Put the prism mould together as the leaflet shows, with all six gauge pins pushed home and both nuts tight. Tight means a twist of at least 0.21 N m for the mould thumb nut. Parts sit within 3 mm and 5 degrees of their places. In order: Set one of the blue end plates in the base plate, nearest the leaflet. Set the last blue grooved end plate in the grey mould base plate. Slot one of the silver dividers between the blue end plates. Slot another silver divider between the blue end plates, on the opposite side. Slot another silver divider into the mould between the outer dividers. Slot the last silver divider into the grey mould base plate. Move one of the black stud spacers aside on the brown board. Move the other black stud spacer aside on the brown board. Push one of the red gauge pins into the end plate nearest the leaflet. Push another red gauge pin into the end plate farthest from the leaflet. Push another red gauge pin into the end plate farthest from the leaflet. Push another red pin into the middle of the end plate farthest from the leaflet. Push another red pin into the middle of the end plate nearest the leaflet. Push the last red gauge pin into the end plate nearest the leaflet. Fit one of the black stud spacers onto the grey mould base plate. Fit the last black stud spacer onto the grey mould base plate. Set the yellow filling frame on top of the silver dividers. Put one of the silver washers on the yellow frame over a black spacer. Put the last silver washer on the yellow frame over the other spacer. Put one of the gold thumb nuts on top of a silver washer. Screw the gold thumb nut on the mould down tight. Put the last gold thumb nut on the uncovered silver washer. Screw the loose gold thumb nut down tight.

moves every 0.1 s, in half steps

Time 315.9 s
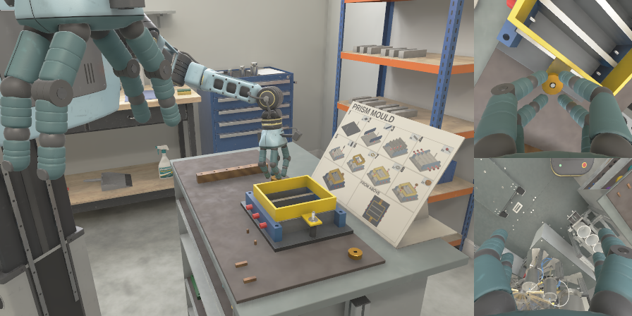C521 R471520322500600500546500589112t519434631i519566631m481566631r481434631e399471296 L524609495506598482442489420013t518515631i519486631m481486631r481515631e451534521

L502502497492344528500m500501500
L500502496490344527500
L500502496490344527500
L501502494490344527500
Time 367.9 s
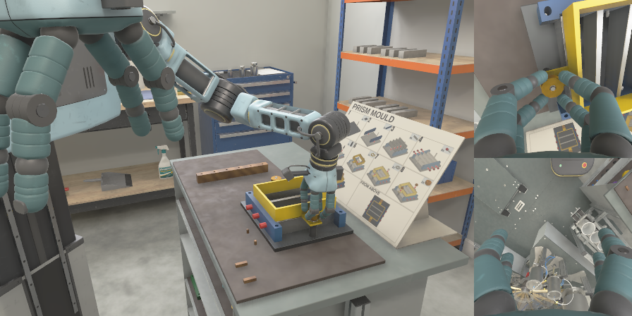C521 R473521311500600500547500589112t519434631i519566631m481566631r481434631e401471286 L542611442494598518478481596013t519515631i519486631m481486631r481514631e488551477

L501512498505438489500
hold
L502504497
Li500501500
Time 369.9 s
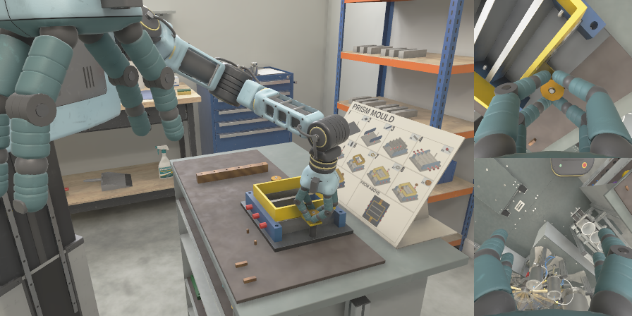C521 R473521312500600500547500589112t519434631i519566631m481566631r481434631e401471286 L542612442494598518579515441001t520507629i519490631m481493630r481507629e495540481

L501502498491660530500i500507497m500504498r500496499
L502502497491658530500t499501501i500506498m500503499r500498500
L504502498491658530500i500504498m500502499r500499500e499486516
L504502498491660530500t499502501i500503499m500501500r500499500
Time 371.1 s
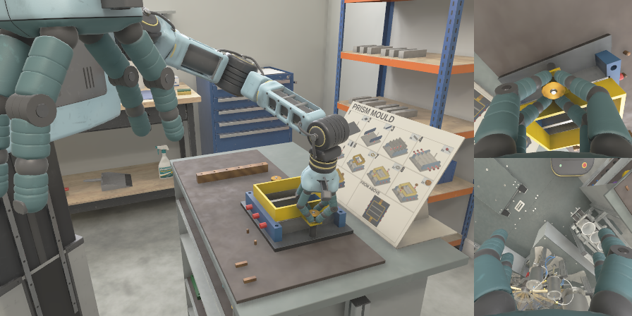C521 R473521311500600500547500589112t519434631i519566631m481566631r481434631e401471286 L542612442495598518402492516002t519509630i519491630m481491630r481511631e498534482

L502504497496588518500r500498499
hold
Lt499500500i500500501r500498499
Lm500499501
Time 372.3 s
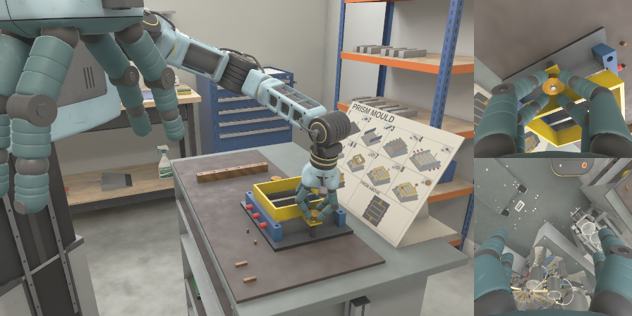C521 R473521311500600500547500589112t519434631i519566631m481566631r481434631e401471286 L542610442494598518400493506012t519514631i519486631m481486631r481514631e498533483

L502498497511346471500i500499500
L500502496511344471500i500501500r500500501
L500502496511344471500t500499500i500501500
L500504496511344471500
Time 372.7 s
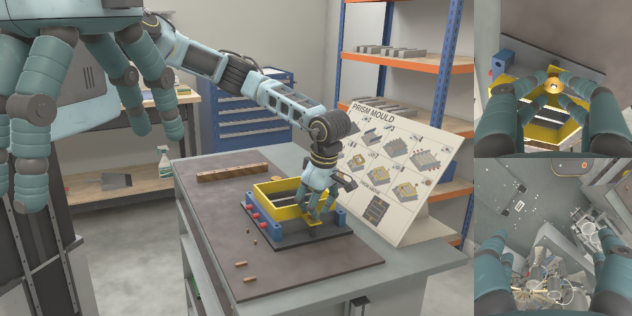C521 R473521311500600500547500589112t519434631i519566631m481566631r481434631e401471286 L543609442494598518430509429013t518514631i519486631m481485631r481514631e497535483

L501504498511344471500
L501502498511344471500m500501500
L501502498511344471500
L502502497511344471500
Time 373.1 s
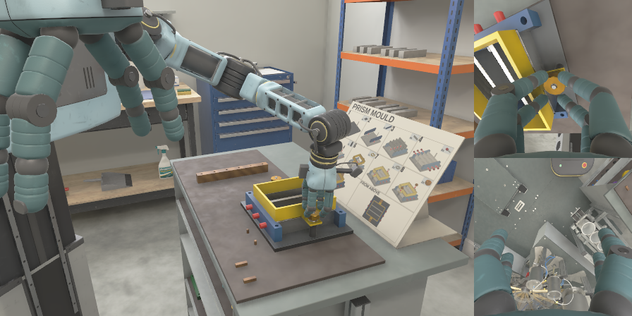C521 R473521312500600500547500589112t519434631i519566631m481566631r481434631e401471286 L542609442494598518509519402012t518514631i519486631m481486631r481514632e496537483

L502504497511344471500e483514513
L500504496511344471500
L500504496511344471500
L502502497512344470500
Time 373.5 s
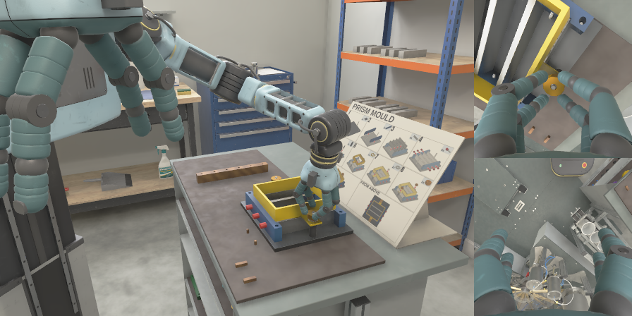C521 R473521311500600500547500589112t519434631i519566631m481566631r481434631e401471286 L542609442494598518582515445011t518514631i519486631m481486631r481514631e495540482

L502502497511344471500
L502502497511344471500
L502504497511344471500
L502504497511344471500
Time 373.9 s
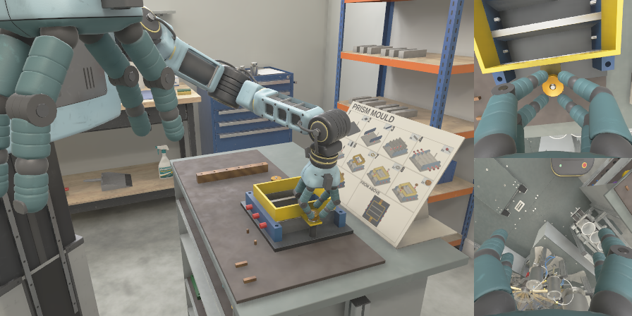C521 R473521311500600500547500589112t519434631i519566631m481566631r481434631e401471286 L543609442494598518596501527012t518514631i519486631m481486631r481514631e493542482

L500504496511344471500
L502504497511344471500e478522505
L501508498511344471500
L501512498511342471500
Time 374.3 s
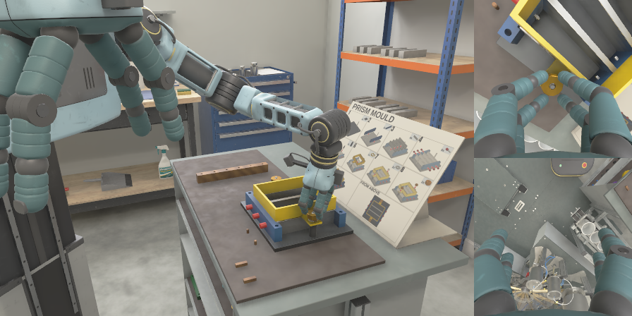C521 R473521311500600500547500589112t519434631i519566631m481566631r481434631e401471286 L542610442494598518541486590012t518514631i519486631m481486631r481514631e491546480

L501518498511342471500
L502522497510350473500
L502518497508392479500
L502512497505438489500
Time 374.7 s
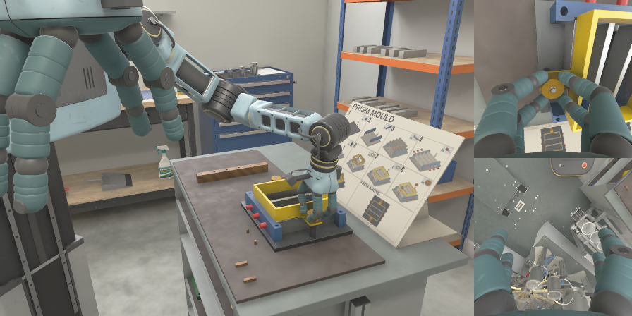C521 R473521311500600500547500589112t519434631i519566631m481566631r481434631e401471286 L542612442493598518462481590012t518514631i519486631m481486631r481514631e489551477

L502506497
hold
Lt501500500r500500499
hold
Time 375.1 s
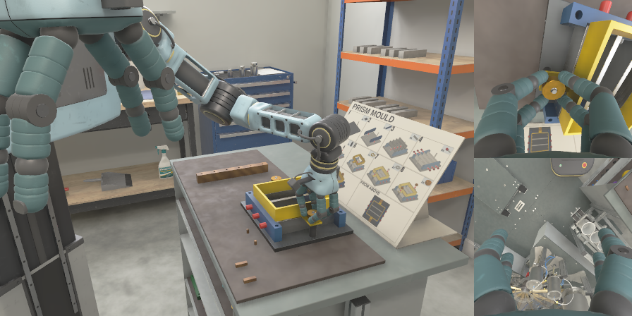C521 R473521311500600500547500589112t519434631i519566631m481566631r481434631e401471286 L542612442493598518452481585012t518514631i519486631m481486631r481514631e488551477

L501504498498524503500t500498499i500504498m500504498r500495498
L501504498495568511500t500494498i500510496m500510496r500489496
L499502497493610519500t500493498i500511496m500511496r500488496
L499502497491634525500i500511496r500490496
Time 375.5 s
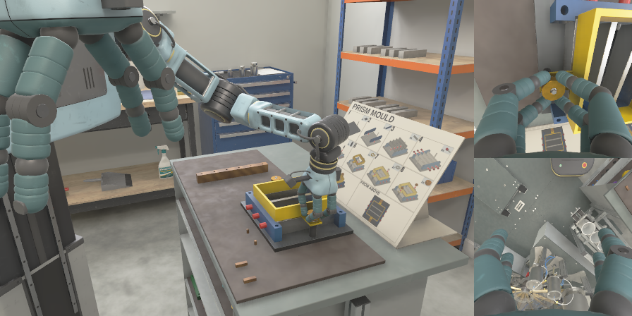C521 R473521311500600500547500589112t519434631i519566631m481566631r481434631e401471286 L542613442494598518478481596005t519510630i519490630m481491629r481509630e489550478

L499502497492644528500t499494498i500511496m500510496r500489496
L501502498492646528500t499493497i500513495m500512495r500487495
L501502498492648528500t499492496i500515493m500513494r500486494
L501502498492648528500t499492496i500515493m500513494r500486494
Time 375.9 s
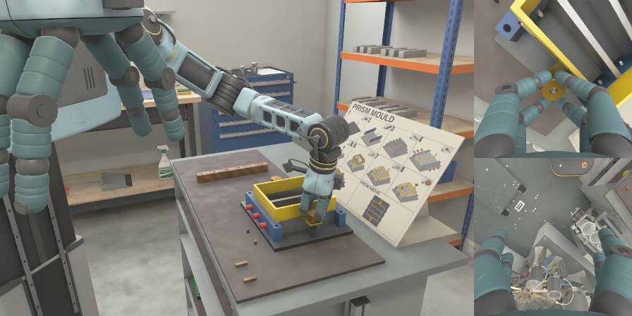C521 R473521311500600500547500589112t519434631i519566631m481566631r481434631e401471286 L542613442494598518555488583002t519509630i519491630m481493629r481507629e491546480

L501502498492648528500m500513494
L501502498492648528500t499493497i500513494m500512495r500488495
L501502498491648530500t499494497m500511495r500489495
L501502498494648529500t499495498i500512495m500510496r500490496
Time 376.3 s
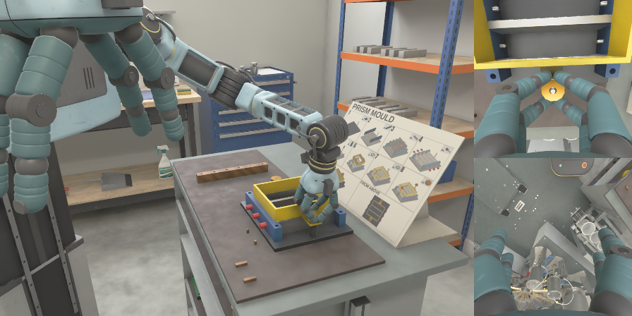C521 R473521311500600500547500589112t519434631i519566631m481566631r481434631e401471286 L542613442495598518599502517002t519508629i519491630m481493629r481507629e493542482

L501502498494648529500i500511495m500509496r500491496
L501502498494648529500t499496499i500510495m500508497r500492497
L501502498492648528500i500510495m500508497
L501502498492648528500t499497499i500509496m500507497r500493498
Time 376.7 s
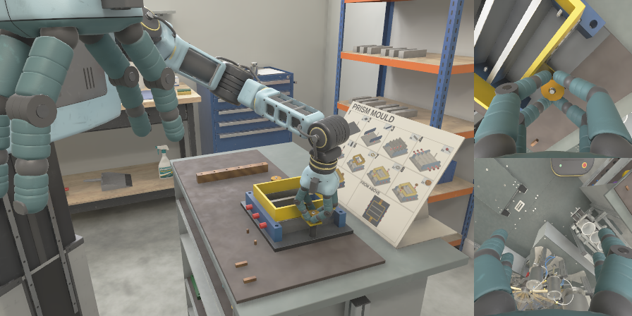C521 R473521311500600500547500589112t519434631i519566631m481566631r481434631e401471286 L542613442494598518578516440001t519507629i519490631m481492630r481507629e495540482

L501502498493632524500t499498499i500508496m500506497r500494498
L501502498495604520500t499499500i500506497m500504498r500496499
L502502497496576514500t499500501i500505498m500503499r500496499
L502502497497560512500t499501501m500502499r500497499
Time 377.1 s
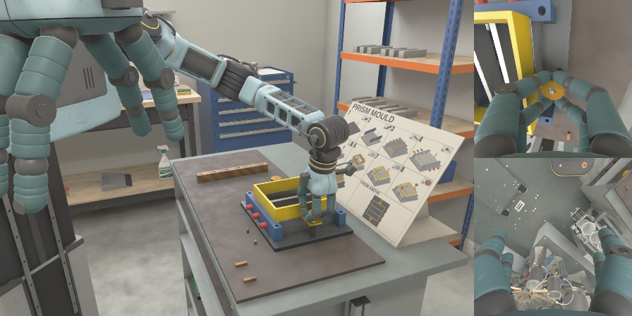C521 R473521311500600500547500589112t519434631i519566631m481566631r481434631e401471286 L542613442494598518526519405001t519507629i519490631m481493630r481509630e496538482

L502502497498554511500i500504499
L501502498498552511500t499502501m500501499r500497499
L502504497498552511500i500503499r500498499
L502504497497550512500t499503501i500502499m500499500
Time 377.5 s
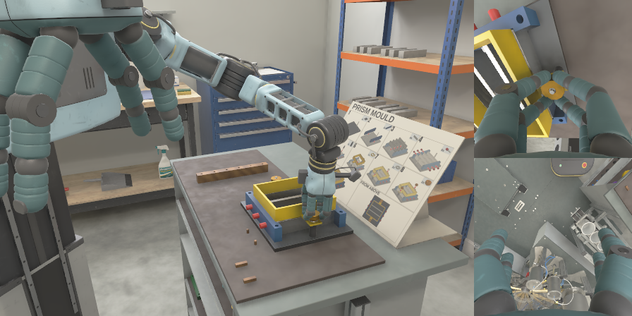C521 R473521311500600500547500589112t519434631i519566631m481566631r481434631e401471286 L542612442495598518496518402001t519507629i519490631m481492630r481509631e496537482

L502504497497550512500
L501502498497550512500r500499500
L501502498498552511500t499503502
L501502498498552511500i500503499m500501499r500497499
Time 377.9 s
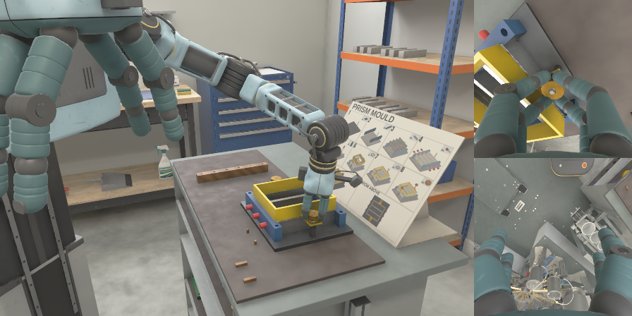C521 R473521311500600500547500589112t519434631i519566631m481566631r481434631e401471286 L542612442494598518469515406002t519507629i519489631m481492631r481510631e497536482

L502504497498552511500t499502501
L502504497498552511500t499503501r500497499
L502504497498552511500i500502500m500499500
L502504497498552511500r500498500
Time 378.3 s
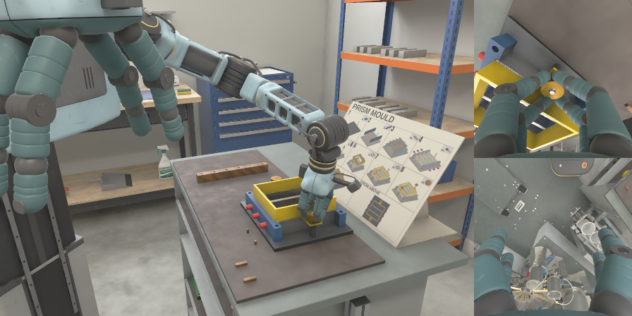C521 R473521312500600500547500589112t519434631i519566631m481566631r481434631e401471286 L542612442495598518443512419001t520507629i519489631m481492631r481510631e497536483

L502504497498552511500
L502504497498552511500t499504502
L502504497498546511500i500502499r500499499
L502504497499536509500
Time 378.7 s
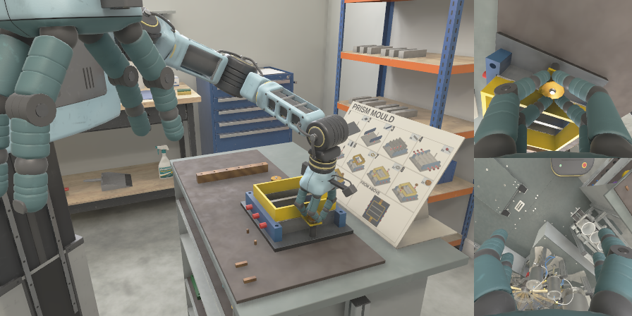C521 R473521312500600500547500589112t519434631i519566631m481566631r481434631e401471286 L542612442495598518422507437002t520506629i519489631m481492631r481510632e497535483

L502504497500526507500
L502504497501522506500
L502504497500520504500i500502500
L500504496500518504500
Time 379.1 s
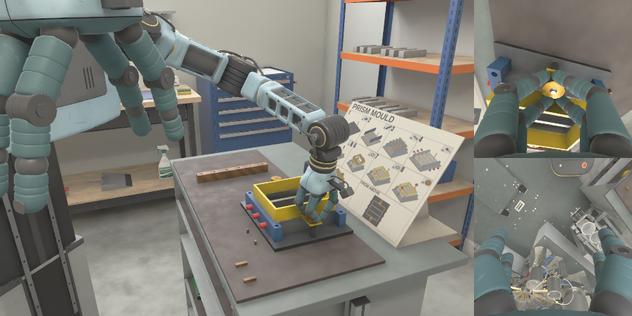C521 R473521312500600500547500589112t519434631i519566631m481566631r481434631e401471286 L542612442494598518415505448002t520506629i519488631m481493630r481511632e498535482

L500504496500518504500
L500504496500518504500
L500504496500518504500
L500504496500518504500
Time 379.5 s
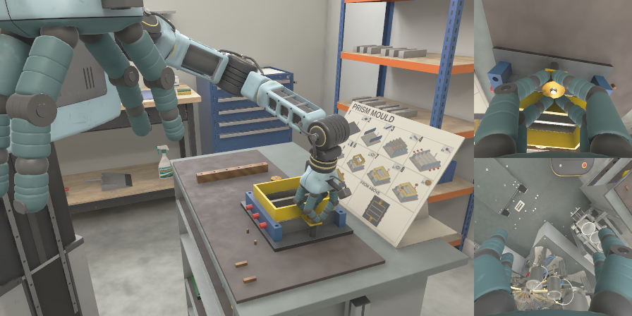C521 R473521312500600500547500589112t519434631i519566631m481566631r481434631e401471286 L542612442494598518410502456002t520506629i519488631m481493630r481511631e498534483

L500504496501518503500
L500504496501518503500
L500506496500518504500m500497501
L500506496500520504500
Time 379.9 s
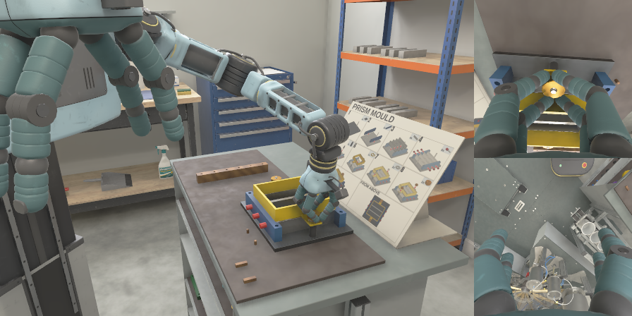C521 R473521312500600500547500589112t519434631i519566631m481566631r481434631e401471286 L542612442494598518407501464002t520506629i519488632m481493630r481511631e498534483

L500504496500520504500
L500504496500520504500
L500504496500518504500
L500504496500518504500
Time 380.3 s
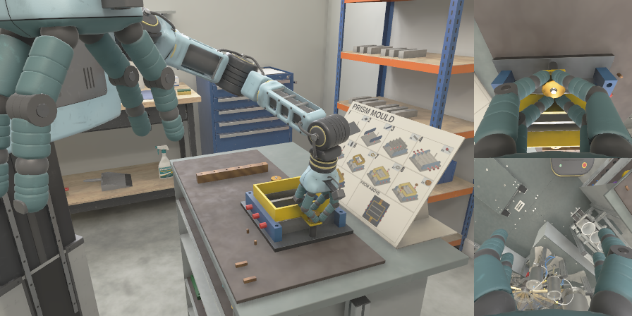C521 R473521312500600500547500589112t519434631i519566631m481566631r481434631e401471286 L542612442494598518404499473002t521506629i519488632m481494630r481511631e498534483

L500504496500518504500
L500504496501518503500
L500504496501520503500
L500504496501520503500
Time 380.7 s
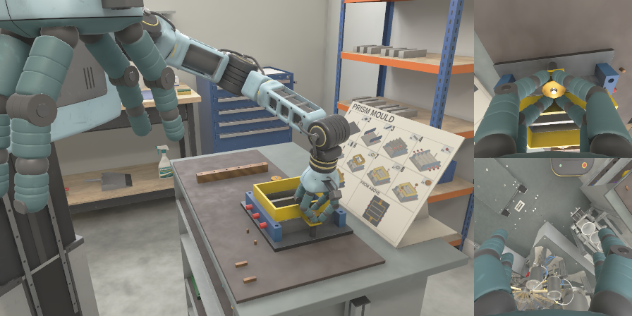C521 R473521312500600500547500589112t519434631i519566631m481566631r481434631e401471286 L542612442494598518402497481002t520506629i519488632m481493630r481511631e498534483

L500504496500518504500
L500504496500518504500
L500504496499524506500
L499504494499534506500
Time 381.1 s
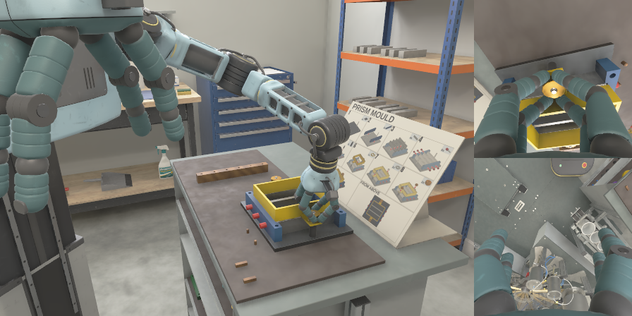C521 R473521312500600500547500589112t519434631i519566631m481566631r481434631e401471286 L543612442494598518401496490002t521506629i519488632m481493630r481512632e498534482

L499504494498538508500
L499504494499536506500
L499504497499528506500
L498504499500522504500
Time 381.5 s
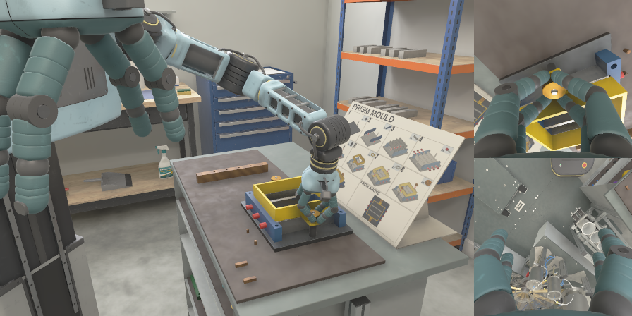C521 R473521311500600500547500588112t519434631i519566631m481566631r481434631e400471286 L543612442494598518401492511001t520505629i519488632m481490631r481514632e498533482

L498504499500518504500
L498504499500518504500
L500504500500524504500
L501504498499534506500i500502499r500496499
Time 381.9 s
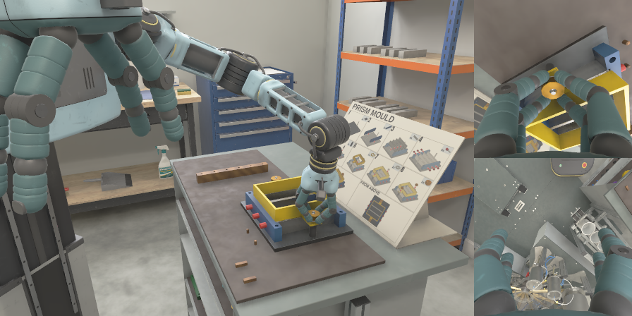C521 R473521311500600500547500589112t519434631i519566631m481566631r481434631e401471286 L542612442494598518403490521006t519510630i519487632m481489631r481513632e498533482

L501504498498542508500i500503499
L502504497496548510500i500505498m500502499r500495498
L502504497498542508500t500499500
hold
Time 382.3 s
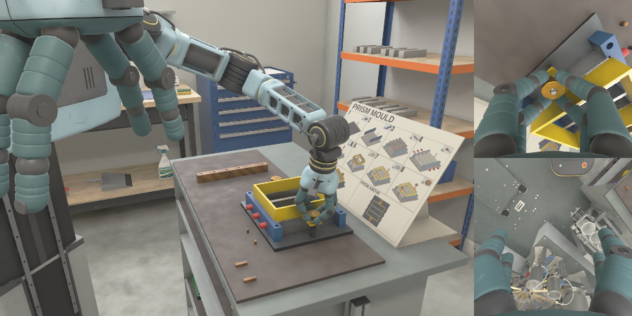C521 R473521312500600500547500589112t519434631i519566631m481566631r481434631e401471286 L542613442494598518411487543006t519509630i519487632m481492630r481511631e499533482

L500502496501514503500t499500500
hold
Li500504499r500498500
Lt499502501m500498501
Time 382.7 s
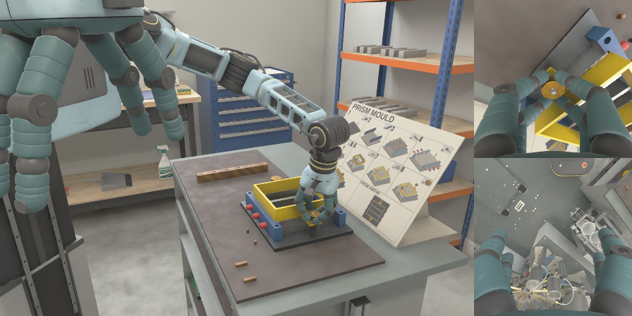C521 R473521312500600500547500589112t519434631i519566631m481566631r481434631e401471286 L542613442494598518414486548005t519509630i519488632m481492630r481511631e499533482

Li500503499r500499500
hold
L502500497501494498500
L502496497502484497500t499503500i500501499m500496500r500501499
L500490496502454492500t499504501i500499500m500494501r500502500
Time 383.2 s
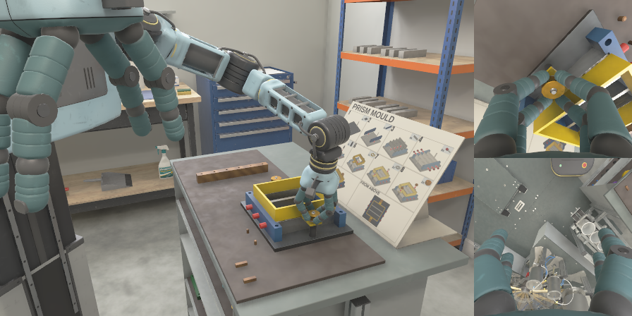C521 R473521312500600500547500589112t519434631i519566631m481566631r481434631e401471286 L542612442494598518411486544007t519510630i519487631m481491630r481511631e499533482

L500484496505414484500t499505501r500503500
L501484498506380478500i500499500m500496501
L501490498510360473500i500499499m500498500r500502500
L501498498510352473500m500499500
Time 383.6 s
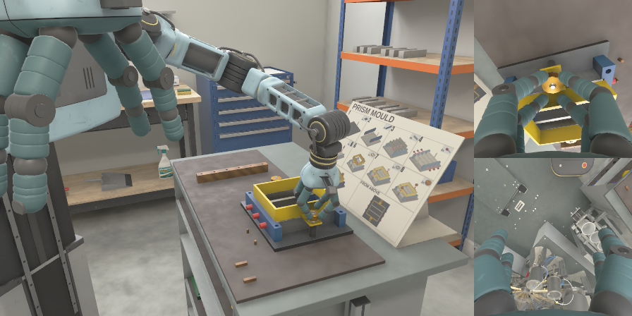C521 R473521311500600500547500589112t519434631i519566631m481566631r481434631e401471286 L542610442494598518402497483012t518514631i519486631m481486631r481514631e498533483

L502502497510350473500
L502502497510350473500
L502502497511350471500e484510514
L499502497511348471500
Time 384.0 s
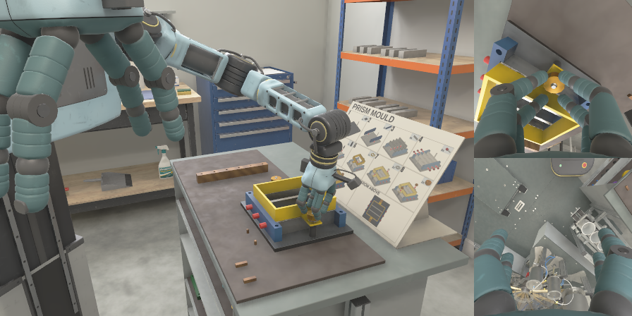C521 R473521312500600500547500589112t519434631i519566631m481566631r481434631e401471286 L542609442494598518447512416013t518515632i519486631m481486631r481515631e497534483

L500502496511348471500
L501504498511348471500
L501504498510350473500
L502506497510350473500r500499500
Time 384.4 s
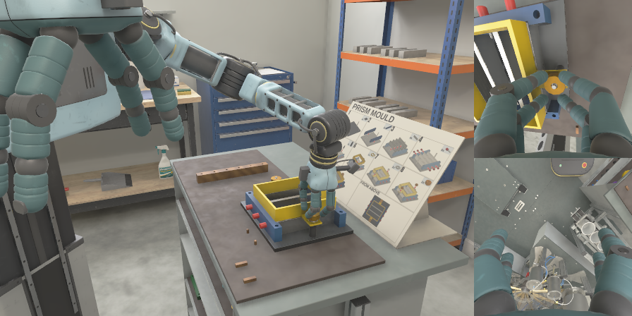C521 R473521311500600500547500589112t519434631i519566631m481566631r481434631e401471286 L542609442494598518528519406013t518515632i519486631m481486631r481515631e496537483

L502510497511350471500
L502516497511348471500
L502520497511348471500
L501520498507374476500
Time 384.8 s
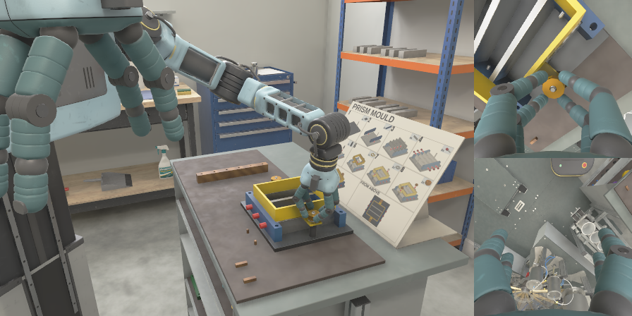C521 R473521311500600500547500589112t519434631i519566631m481566631r481434631e401471286 L542611442494598518590513459013t518515632i519486631m481485631r481514631e495539482

L501514498505418484500
hold
Li500500501r500501500
hold
